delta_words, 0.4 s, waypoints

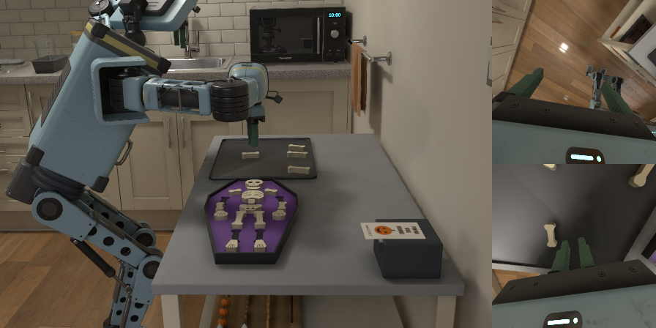R 7 482 1700, 1 100 -1, 32 -1 -95, 18. L -276 233 2311, 0 100 0, 32 0 -95, 110. Base. Camera 555, -1 31 95, 100 3 0

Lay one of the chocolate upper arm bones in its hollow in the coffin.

R left 8 down 18 away 51 cw 14 L down 1 B500500500
